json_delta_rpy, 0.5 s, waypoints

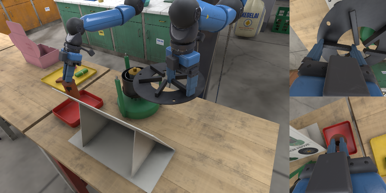R 693 -365 195, 49 -10 -87, -19 -98 0, 14. L 611 137 274, 0 2 -100, -41 -91 -1, 82. Base. Camera 1068 314 639, -62 -44 -65, -53 85 -7

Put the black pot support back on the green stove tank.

{"right": {"position": {"x": -0.9, "y": -0.2, "z": 0.9}, "rotation": {"roll": 0.0, "pitch": -0.1, "yaw": 0.0}, "grip": 0.00}, "left": {"position": {"x": -19.4, "y": -174.3, "z": 19.5}, "rotation": {"roll": -0.6, "pitch": 0.1, "yaw": -31.7}, "grip": 0.76}, "base": {"forward": 0.1, "left": 0.1, "turn_left": 0.0}}
